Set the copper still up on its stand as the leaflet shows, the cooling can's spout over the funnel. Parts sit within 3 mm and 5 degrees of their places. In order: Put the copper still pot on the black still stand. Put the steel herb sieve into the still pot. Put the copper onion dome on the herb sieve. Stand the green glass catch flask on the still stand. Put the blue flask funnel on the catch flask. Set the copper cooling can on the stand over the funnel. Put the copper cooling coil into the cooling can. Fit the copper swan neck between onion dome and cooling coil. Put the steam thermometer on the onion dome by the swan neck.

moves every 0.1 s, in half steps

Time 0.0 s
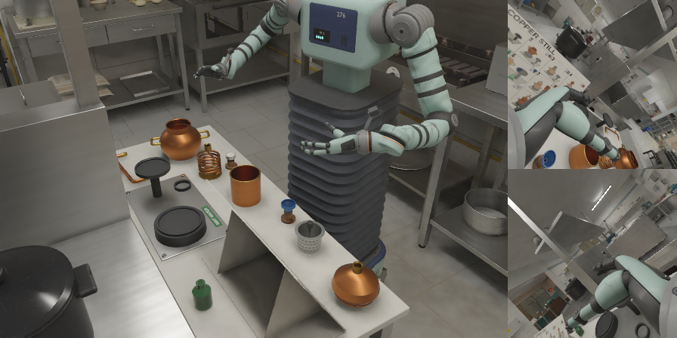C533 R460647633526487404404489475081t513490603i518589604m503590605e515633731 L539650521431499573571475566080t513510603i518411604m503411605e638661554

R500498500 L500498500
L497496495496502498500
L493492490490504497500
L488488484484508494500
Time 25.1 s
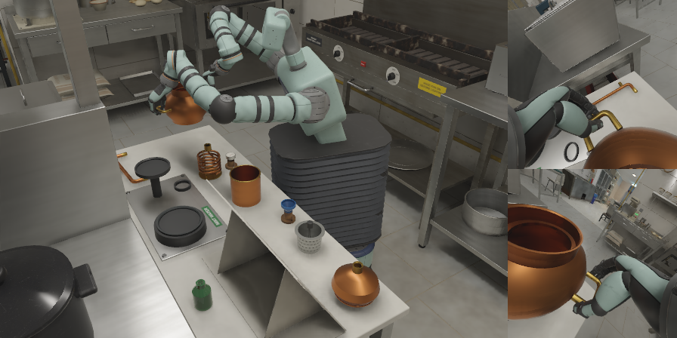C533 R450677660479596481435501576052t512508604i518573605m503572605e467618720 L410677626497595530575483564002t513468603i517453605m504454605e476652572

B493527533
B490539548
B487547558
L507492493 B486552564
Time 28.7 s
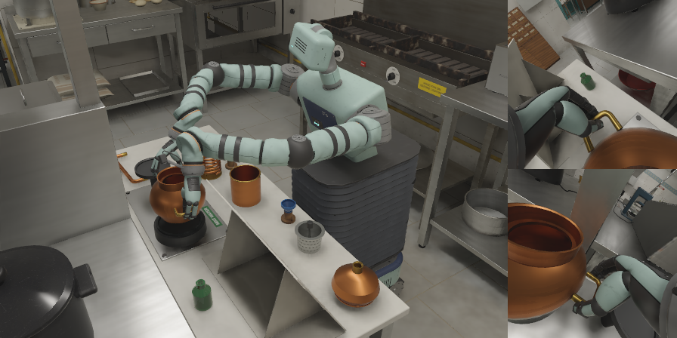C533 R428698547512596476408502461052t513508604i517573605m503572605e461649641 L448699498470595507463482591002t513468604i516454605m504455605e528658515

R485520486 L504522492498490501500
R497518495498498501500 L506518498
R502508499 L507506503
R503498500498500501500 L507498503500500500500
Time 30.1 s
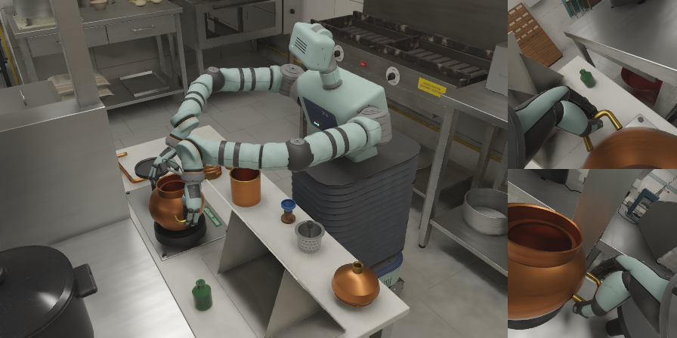C533 R427703545512596476409501459052t513507604i517573605m503572605e461653639 L448703497470595506460482590000t513467603i518454605m503456604e527661515

hold
L508496504i498511496m500502500
R503496505 L508498504
R503498505501500502500 L507500503501500502500
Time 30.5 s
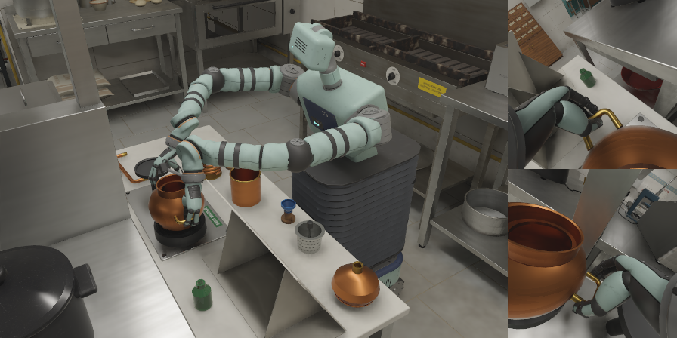C533 R427703545512596476409501459052t513507604i517573605m503572605e461653639 L448704498470595506460482590000t513466603i519455605m503458604e528661515

R502498503 L505500504t501486495i497512495
R502498503 L507500503
R503500505t501521497 L507500503t501486494i498513494
R502500503 L507500503t502486494i500515493m501502499
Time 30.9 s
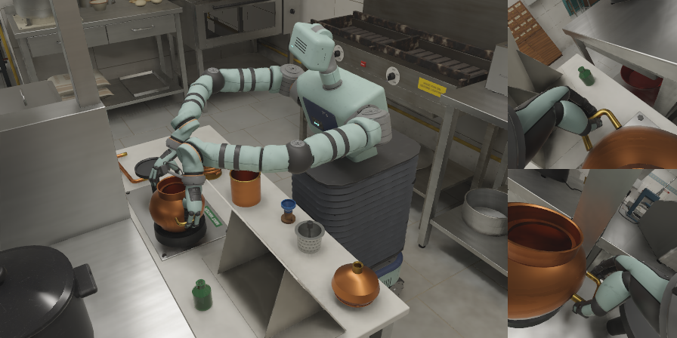C533 R427705545512596476409501459052t513508604i517573605m503572605e461654639 L448706498470595506460481590000t512466603i516455605m503458604e528662515

R501500502500498500500 L508498504500498500500
R501498502 L510498503500496500500
R501498502500496500500 L510498503500496500500t502486494m500504498
R498498501 L511498505500496500500
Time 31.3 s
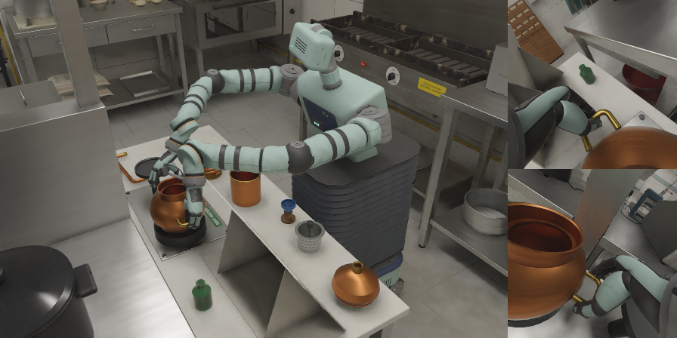C533 R426706545513596477410501456052t512508604i517573605m503572605e461655639 L449708498470595506458481589000t512466603i514456604m504459604e528663515

R498498501501496502500 L512498506500494500500
R498498501501494502500 L512498504500494500500
R498498501498494501500 L511498505500494500500
R498498501498496501500 L509496506e496494508
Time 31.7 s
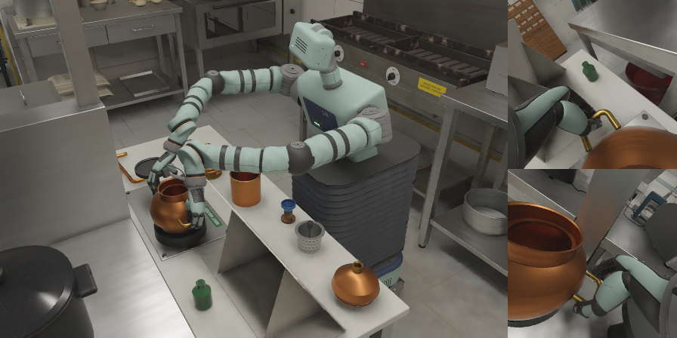C533 R425707545513596477412501453051t513508604i517573605m503571605e461656638 L450709499470595504454481587000t512465603i514457604m503460604e528663515

R498498501500496500500 L508496504500496500500e496484508
Le497488510
L506494501t501486494
hold
hold
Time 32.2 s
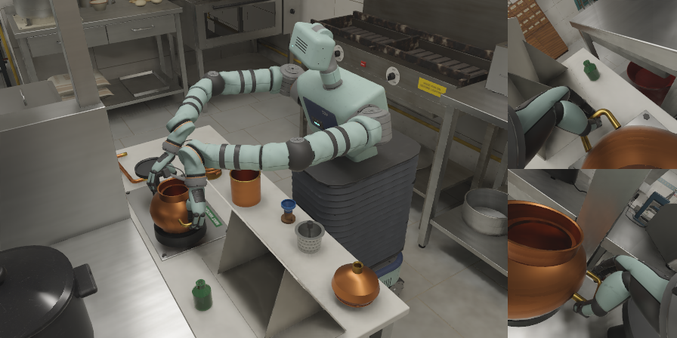C533 R425707545514596478413501451050t513509604i517573605m503570605e461657638 L450709499470595504452481586000t512465603i514457604m503460603e528660515

R504492502
hold
hold
hold
Lt500486494
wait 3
Rt501518498m501496500 Lt500487495
R504496502t501509500i500493500m500498500 L504496502t500494498i502506498m500501500
Rt500499500i500501500m499500500 Lt500501500i500499500m500499500
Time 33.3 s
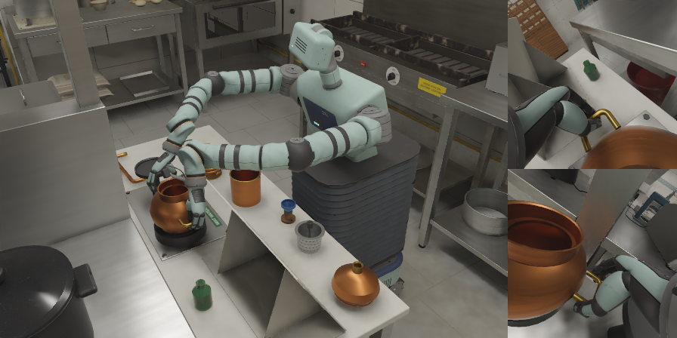C533 R425707545514596478413501451050t513508604i517573605m503570605e461657638 L450709499470595504452481586000t511466603i515457604m503460604e528660515

Rm500501500 Lt500502500i500498500
Rt500499500i500502500m500502500 Lt500502500i499498500m500498500
Rt500498500i500502500m500502500 Lt499502500i499498500m500498500
Rt500497500i500503500m500504500 Lt499503500i499497500m500496500
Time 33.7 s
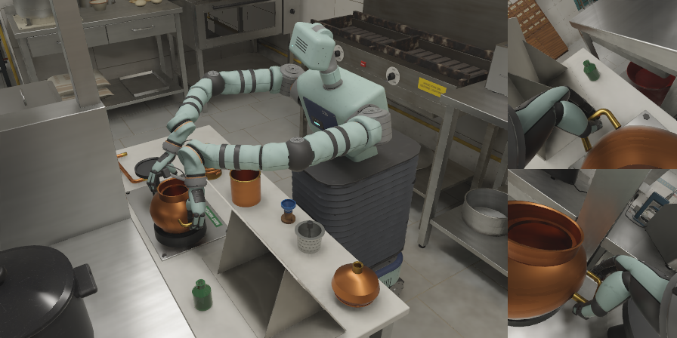C533 R425707545513596477413501451056t513506604i517576605m503572605e461657638 L450709499470595504452481586000t511468603i514454604m503458604e528660515

Rt500491500i500508500m500509500 Lt500510501i500490501m500490501
Rt500488500i500508501m500512500 Lt501512501i502488501m500486501
Ri500507500 Lm500487501
Rt500495500i500502500 Lt501505500i503494500m500491500
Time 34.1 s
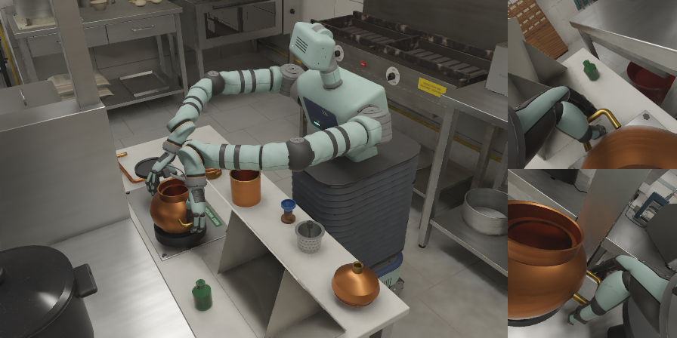C533 R425707545513596477413501451078t513494604i517585606m503584605e461657638 L450709499470595504453481586023t512479604i516443605m503444605e528661515

Rm501501500 Lt501502500m500495500
hold
hold
hold
R502486503 L508486501
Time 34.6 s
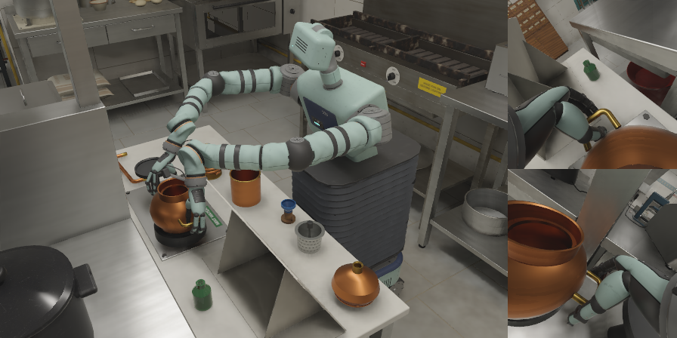C533 R425707545513596477413501451076t512494604i517581607m504584605e461657638 L450709499470595504453481586027t512480604i517441605m503441605e528661515

R501472504 L510470500e501476502
R500454507 L513452501e502456503
R500438514 L514438500e508452504
R504428534496500498500 L517422500500502503500e510448500
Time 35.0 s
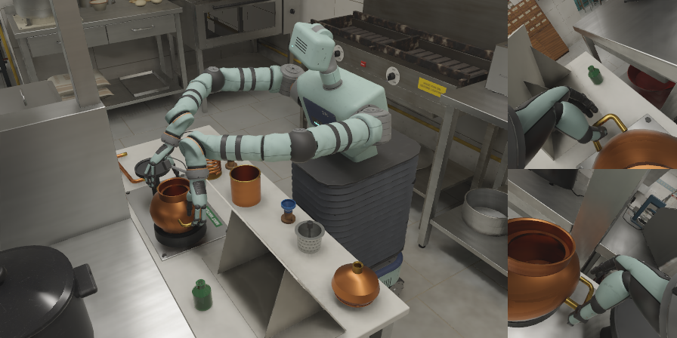C533 R425700546513596477413501451076t512494604i517581607m504584605e461652640 L452702499469595504453481586027t512480604i517441605m503440605e530651514

R510430559492502496500 L520408501500504503500e516444498
R516434579489504495500 L524400503500506503500
R519440589489504495500 L526398502498508504500
R518442592488504494500 L527398500498508504500
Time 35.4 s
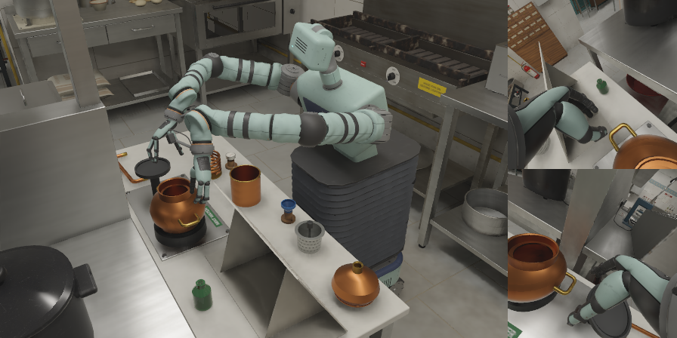C533 R427684562515594470411499454076t512494604i517581607m504584605e460645659 L456679498466594504457481588027t512480604i517441605m503440605e536638511

R520444591488504494500 L529398499498508504500
R520446591488504494500 L534402500498512504500
R520444591490504492500 L543408499497516507500
R520444591490504492500 L559428497495520511500
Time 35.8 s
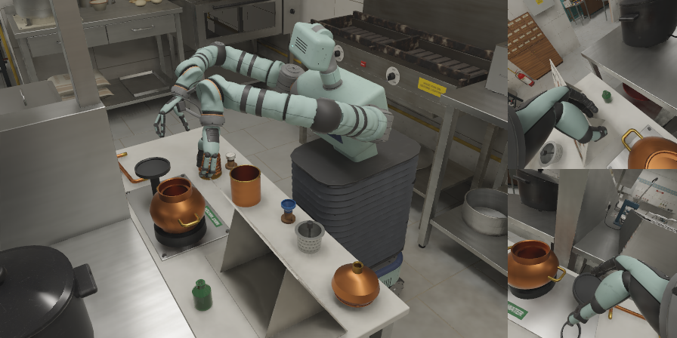C533 R431673581517590460410498457076t512494604i517581607m504584605e464642681 L464658498463593506466481592027t512480604i517441605m503440605e545628508

R521444593488504494500 L578456496493526515500
R520444591488504494500 L587472495493530515500
R520444591490504492500 L587476495493532515500
R520444591489504491500 L587478495493532515500
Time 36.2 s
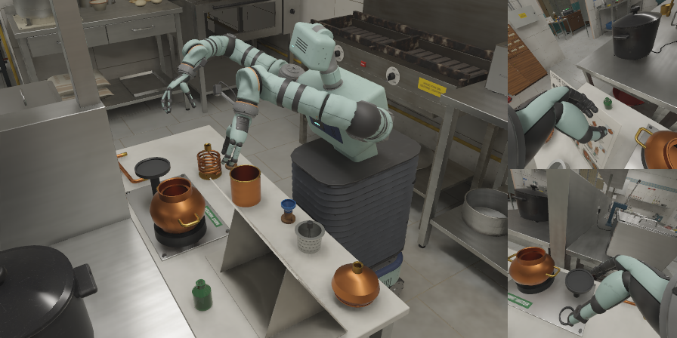C533 R435661601519585451408498461076t512494604i517581607m504584605e475641700 L481651498454588509489484598027t512480604i517441605m503440605e568627495

R520444591487504492500 L585478496495530513500
R518444592488504494500 L584478495495530513500
R518444592488504494500 L584476495493532515500
R517448583489504495500 L585476496493532515500
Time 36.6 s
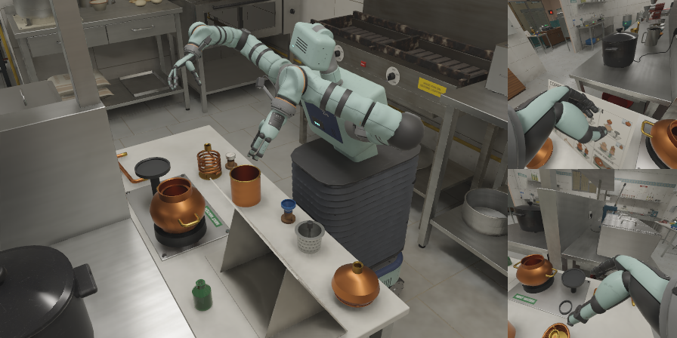C533 R439650619521580444407499464076t512494604i517581607m504584605e488640715 L497646497447584515511489599027t512480604i517441605m503440605e592633489

R517454573491504494500 L584476495495530513500
R514462561494502495500 L577478495495528513500
R509470547495502496500 L567480494496526512500
R505480528496502498500 L554482496497522510500
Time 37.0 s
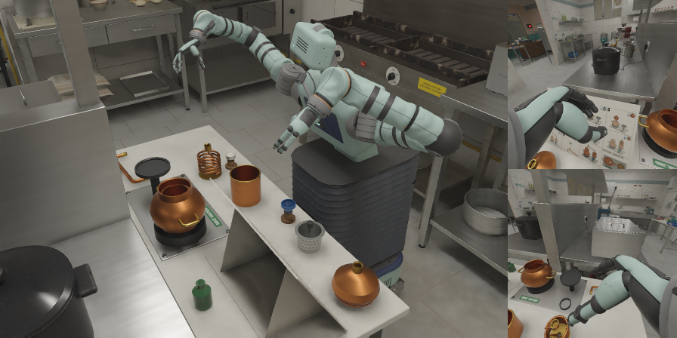C533 R442640634522575437406500466076t512494604i517581607m504584605e498641722 L516641496442578524535497593027t512480604i517441605m503440605e615639491

R504492512 L542486497497516507500
L528490498498510504500
hold
hold
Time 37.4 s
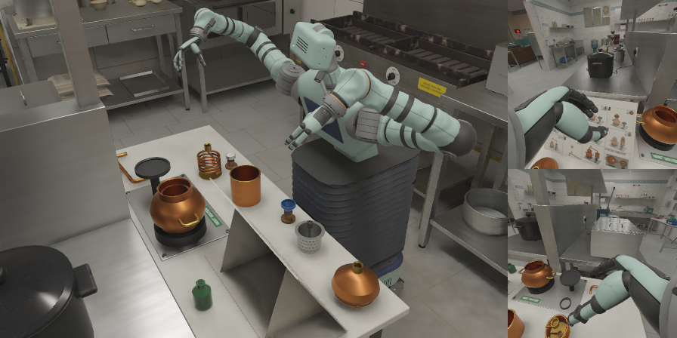C533 R442640636522574437406500467076t512494604i517581607m504584605e499641722 L522639496442576527543501590027t512480604i517441605m503440605e623641494

hold
hold
hold
R500496500 L500498500
L498500501
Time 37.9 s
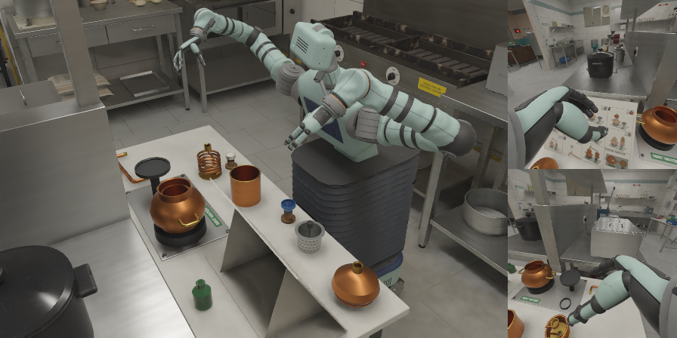C533 R442640636522574437406500467076t512494604i517581607m504584605e498641722 L521640496442576528543500590027t512480604i517441605m503440605e623641494

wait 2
L503496500
hold
B499505500
B496514500
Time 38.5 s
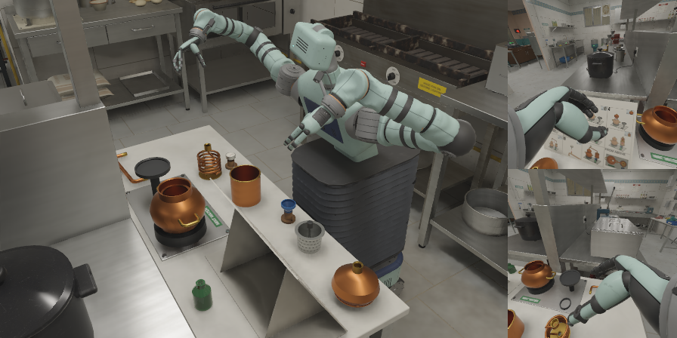C533 R442640636522574437406500467076t512494604i517581607m504584605e499641721 L521639496442577527543500590027t512480604i517441605m503440605e624641493

B494525500
B491536500
B489545500
B487551500
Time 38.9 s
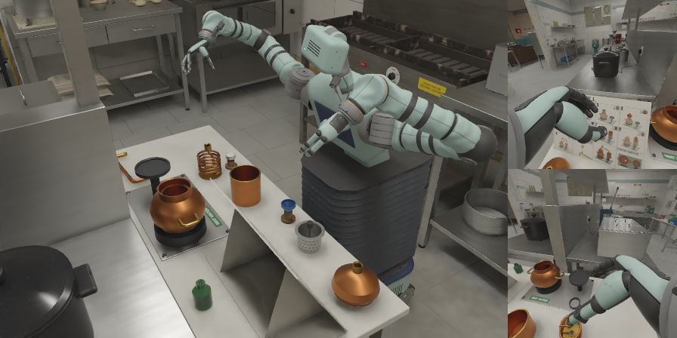C533 R453640624522574437406500467076t512494604i517581607m504584605e509641710 L532640484442576528543500590027t512480604i517441605m503440605e635641482

B486557500
B485561500
B484563500
B484562500
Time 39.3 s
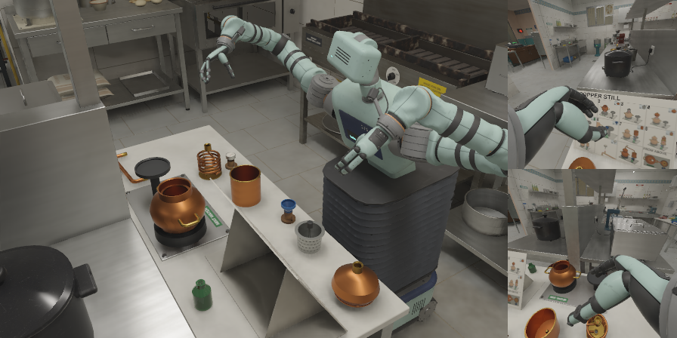C533 R472640604522574437406500467076t512494604i517581607m504584605e528641690 L551640464442577527543500590027t512480604i517441605m503440605e653641462

B485560500
B487556500
B488550500
B490541500
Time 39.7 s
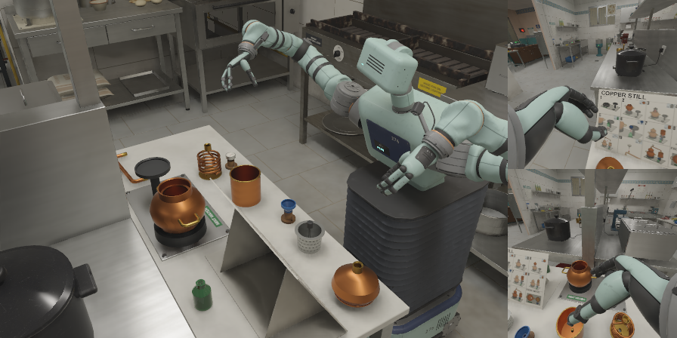C533 R489639585522574437406500467076t512494604i517581607m504584605e545641672 L569640445442576528543500590027t512480604i517441605m503440605e670641444

B492532500
R497500510 B494522500
B497512500
hold
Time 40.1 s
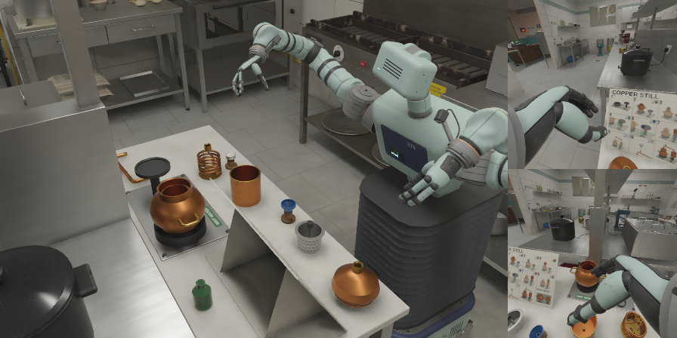C533 R497639577522574437406500467076t512494604i517581607m504584605e553641664 L576640437442576528543500590027t512480604i517441605m503440605e677641436

hold
hold
hold
hold
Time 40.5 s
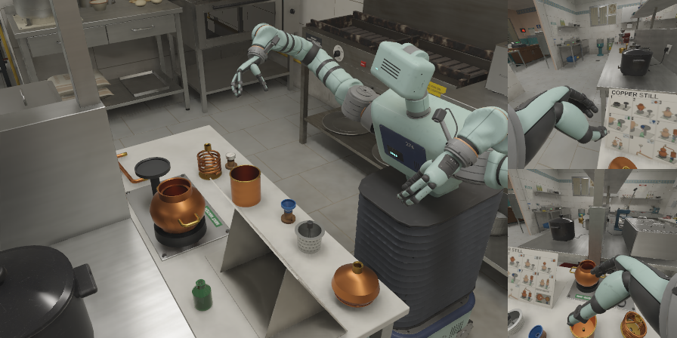C533 R496640578522574437406500467076t512494604i517581607m504584605e553641664 L575640438442576528543500590027t512480604i517441605m503440605e677641436

hold
hold
hold
R510510486501498502500t500503500m500497500
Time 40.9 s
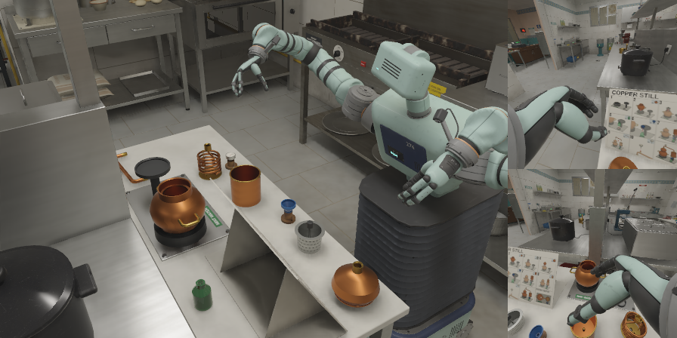C533 R496640578522574437406500467076t512494604i517581607m504584605e553641664 L575640438442576528543500590027t512480604i517441605m503440605e677641436

R519524467501494502500t500509500i501498499m500491500
R525538453504490502500t500512500i501495499m500488500
R530546442504490502500t500511500m500488500
R533554433504488502500t500511500m500488500
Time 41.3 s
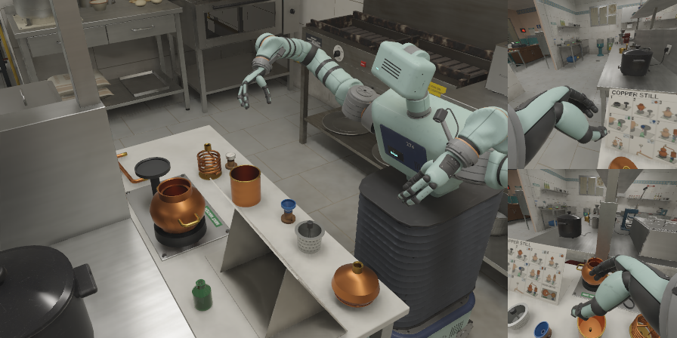C533 R501648568525576440408499461057t513505605i518575607m504573605e550641662 L575640438442576528543500590027t512480604i517441605m503440605e677641436

R534556430505486504500t500510500i500495499m500495500
R537558428505486504500t500503500i500491500m500495500
R537558428504488502500t500503500i500490500m500496500
R537558428504488502500t500499500i500502500m500499500
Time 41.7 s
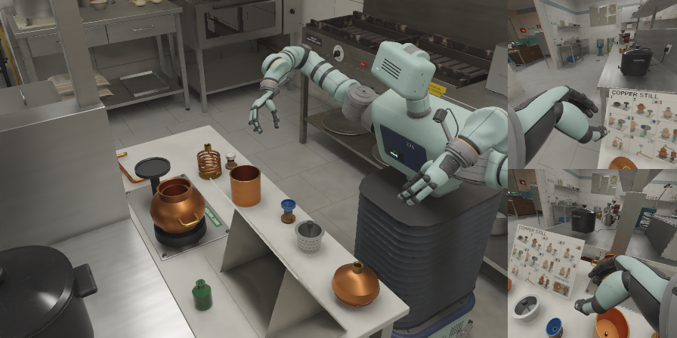C533 R509662552529579446412499452042t513512605i518568606m504566606e541641656 L575640438442576528543500590027t512480604i517441605m503440605e677641436

R536558426505486504500t500507499i500500499m500497499
R536558426505486504500t500501500i500497500m500499500e443508443
R537560428505486504500t500502500i500496500e444512437
R537558428503486505500i500498500e444518431
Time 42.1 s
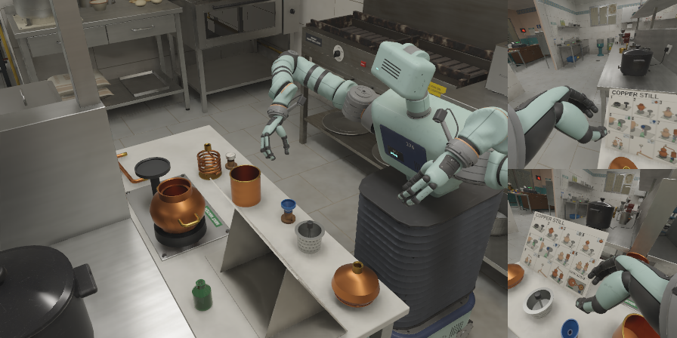C533 R517676535532582453418499443037t513515605i518566606m504564605e529643644 L575640438442576528543500590027t512480604i517441605m503440605e677641436

R537558428504488502500t501508499i500497499m500497499
R535558429505488504500t500501500i500498500m499500500
R534556430503488505500t500499500
R531550437502490503500
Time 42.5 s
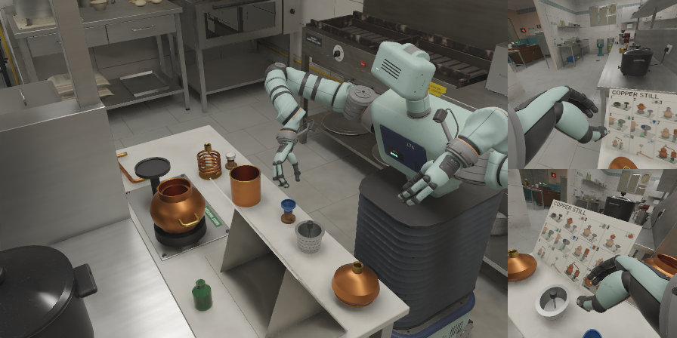C533 R524689519535584459424500435034t513517604i518564606m503563605e518649627 L575640438442576528543500590027t512480604i517441605m503440605e677641436

R526544447504492502500m500501500
R518534460502492503500
R515522472501494502500
R508510484
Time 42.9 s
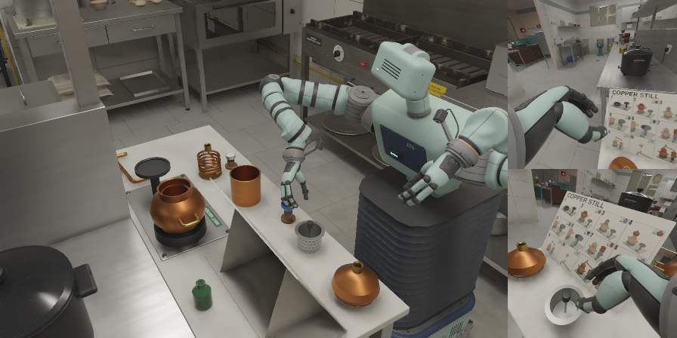C533 R529698509536586463428500430036t513515605i518564606m503564605e514654615 L575640437442576528543500590027t512480604i517441605m503440605e677641436

hold
R501498502
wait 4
R500498503
hold
hold
hold
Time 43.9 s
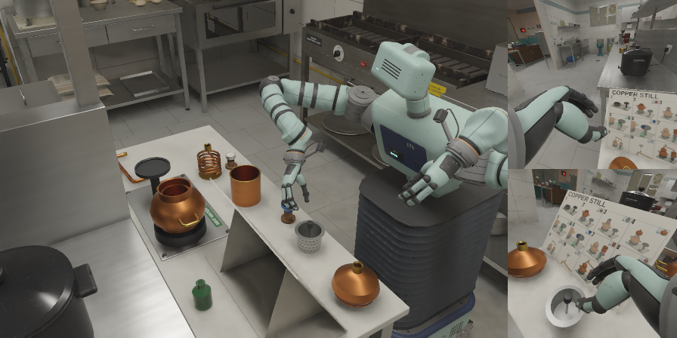C533 R529698508536586463428500430036t513515605i518564606m503564605e514654614 L576640437442576528543500590027t512480604i517441605m503440605e677641436

R508510497
R515526490
R517536486500500503500
R518538485
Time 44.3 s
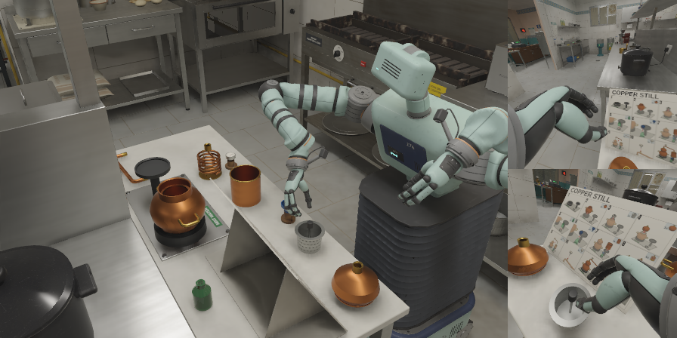C533 R531704506536586463428500430036t513515605i518564606m503564605e513658611 L576640437442576528543500590027t512480604i517441605m503440605e677641436

R517536486
R515530487
R513522491
R509516496
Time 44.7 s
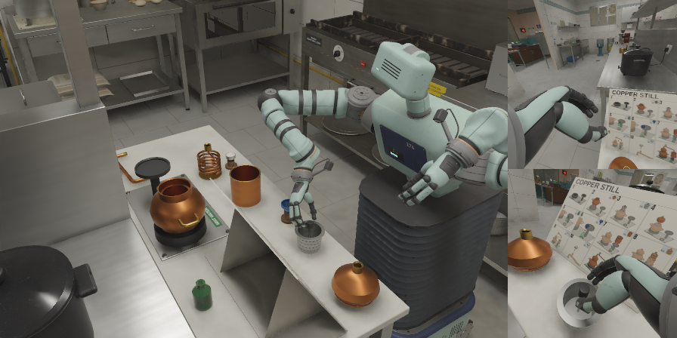C533 R534711503535586463429499430036t513515605i518564606m503564605e512663606 L575640437442576528543500590027t512480604i517441605m503440605e677641436

R504508499
hold
hold
Rt500503500i500496500m500497500
Rt500505500i500494500m500495500
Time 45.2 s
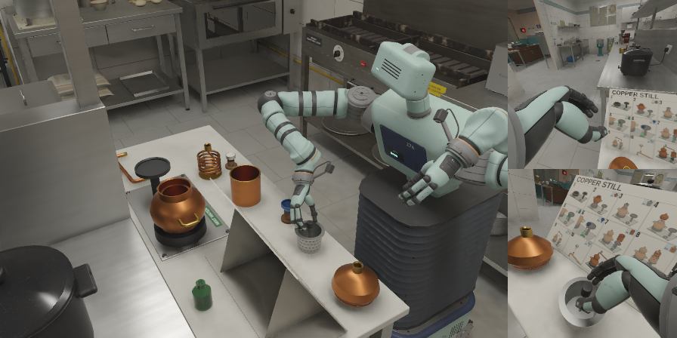C533 R535713503535586463428499430035t513515605i518563606m503564605e512664605 L576640437442576528543500590027t512480604i517441605m503440605e677641436

Rt500505500i500494500m500495500
Rt500505500i500493500m500495500
Rt500504500i500493500m500495500
Rt500504500i500493500m500495500
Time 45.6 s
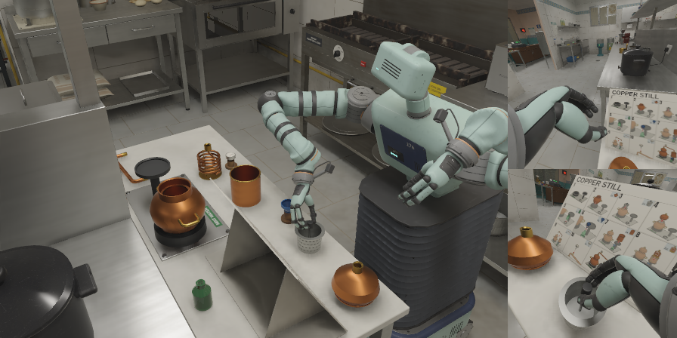C533 R535713503535586463428499430022t513521605i518555606m503557605e512664605 L576640437442576528543500590027t512480604i517441605m503440605e677641436

Rt500505500i500493500m500495500
Ri500493500m500495500
Rt500502500i500496500m500495500
Rt500499500i500498499m500495500
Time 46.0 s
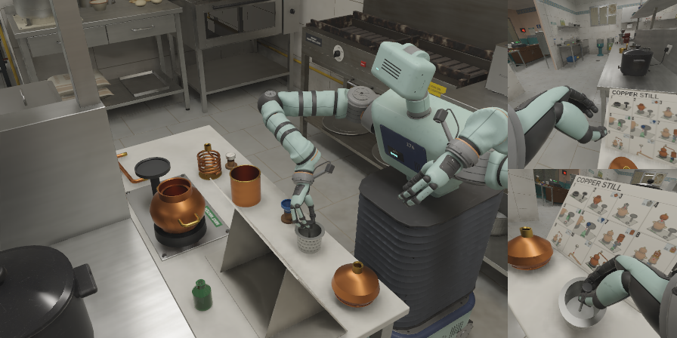C533 R535712503535586463428499430014t513524605i518550607m503551605e512664605 L576640437442576528543500590027t512480604i517441605m503440605e677641436

Rm500495500
Rm500495500
Rt500503499i500497499m500499499
Rt500508498i499495499
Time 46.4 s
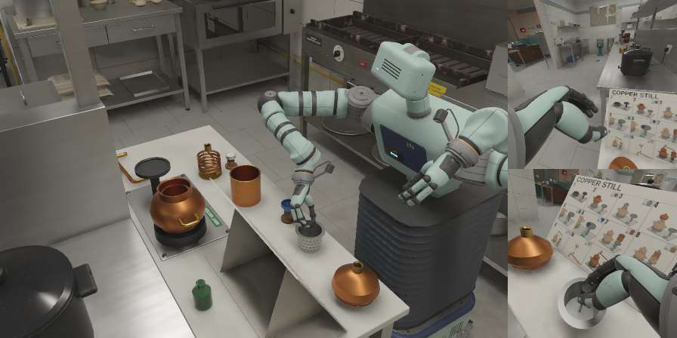C533 R535712503535586463428499430014t513522605i518549606m503548605e512664605 L576640437442576528543500590027t512480604i517441605m503440605e677641436

Rt501512497i499493498m500499499
Rt501513497i499492498m500497499
R501494502i500492497
R501482502t501511497
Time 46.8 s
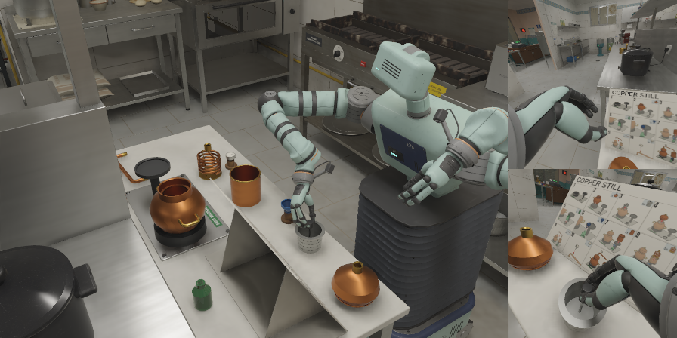C533 R535712503535586463428499430012t512524605i518548606m503548605e512664605 L575640437442576528543500590027t512480604i517441605m503440605e677641436

R500468503m501496498
R491454504500504500500
R480442507500508500500
R462436512500512500500e505456518
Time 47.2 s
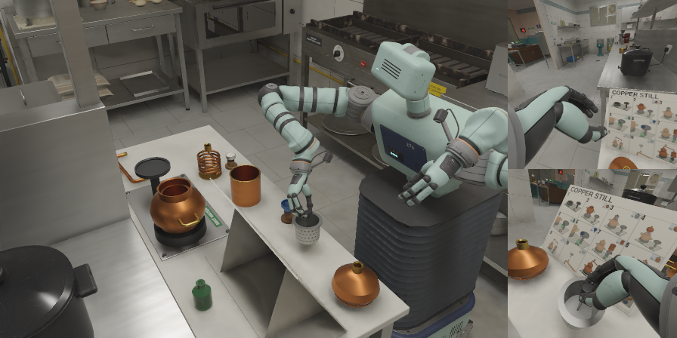C533 R532702503534586462426499433011t512524604i519548606m504548605e512658607 L576640437442576528543500590027t512480604i517441605m503440605e678641436

R447434515500516500500
R437430518500520500500
R431428517500522500500
R429426518500522500500
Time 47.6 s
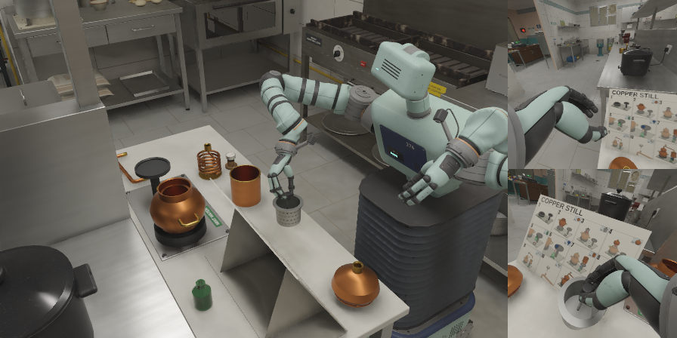C533 R517687506528586457416500445011t512524604i519548606m504548605e514649612 L575640438442576528543500590027t512480604i517441605m503440605e677641436

R428426519500522500500
R431426519500522500500
R429426518501522502500
R429428518500522503500
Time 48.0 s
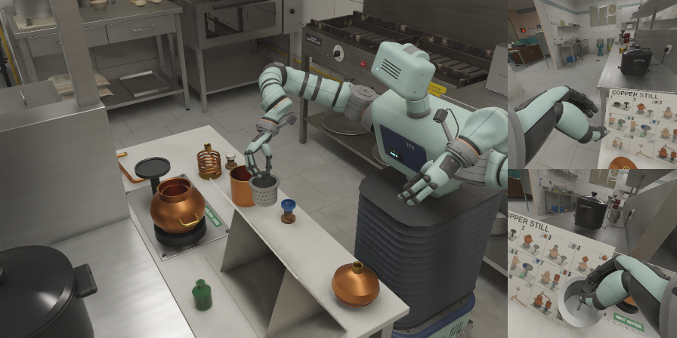C533 R500671510521586453408500460011t512524604i519548606m504548605e517642615 L575640438442576528543500590027t512480604i517441605m503440605e677641436

R429428518498524501500t503511497
R428430519500524500500
R425432518501524502500
R419444520500526503500
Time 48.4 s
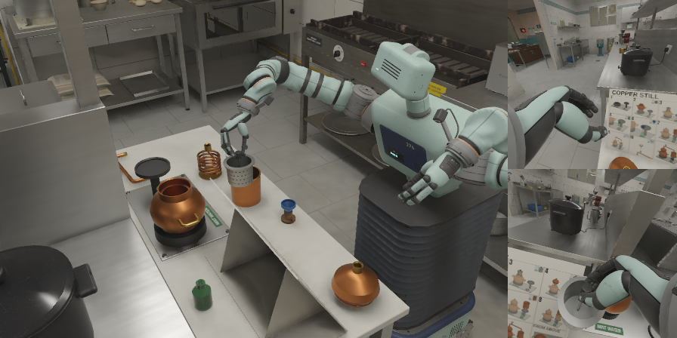C533 R483657514512586450403500477011t513524604i519548606m504548605e518637613 L575640438442576528543500590027t512480604i517441605m503440605e677641436

R413460522500530503500
R407484524501532502500
R406504522501530502500
R406518522500530503500
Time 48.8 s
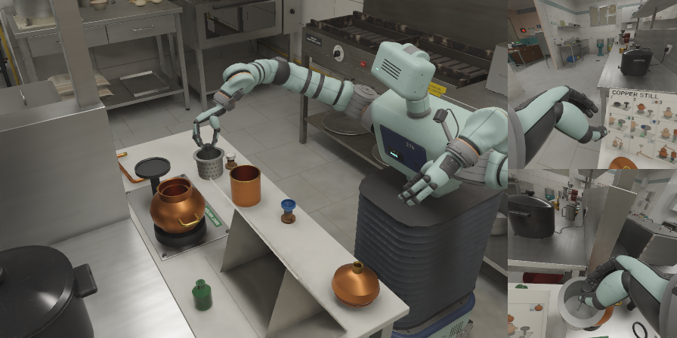C533 R462655518501586449400501499011t513524604i519548606m504548605e518636607 L575640437442576528543500590027t512480604i517441605m503440605e677641436

R406524522500532503500
R412526520500530503500
R419524518500526503500
R433526516501522502500
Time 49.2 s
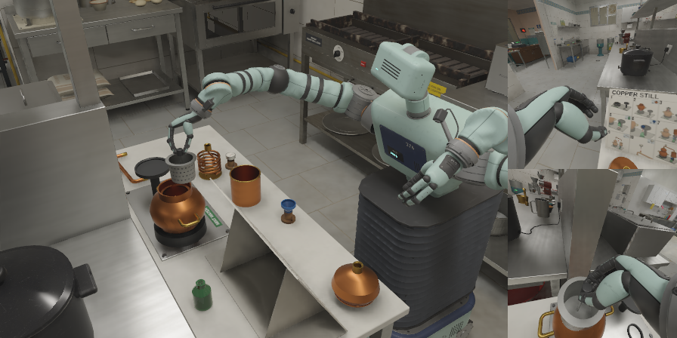C533 R443660523491586450402501520011t513524604i519548606m504548605e516639599 L575640438442576528543500590027t512480604i517441605m503440605e678641436

R449528514501518502500
R470530509500512503500
R488528504500506503500
R498516504
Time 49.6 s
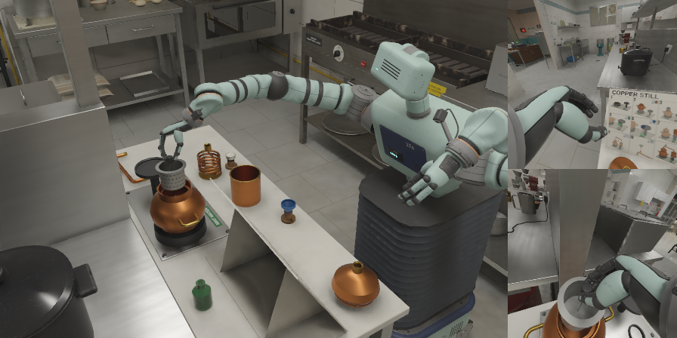C533 R436667524486586451404500527011t513524604i519548606m504548605e516643594 L575640438442576528543500590027t512480604i517441605m503440605e678641436

hold
R502500503
hold
hold
